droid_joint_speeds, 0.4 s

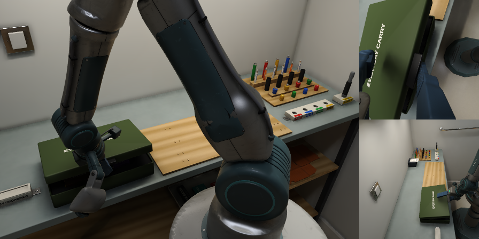R joints -45 26 134 -58 29 10, 385 208 955, 34 -25 -91, -94 -2 -34, 88. Torso joints 244. Base. Camera -265 309 1572, 73 -37 -57, -44 -90 2

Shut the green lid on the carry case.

[-0.06, 0.14, 0.06, -0.29, -0.08, 0.39, 0.02, 0.000, 0.000, 0.000, 0.000]
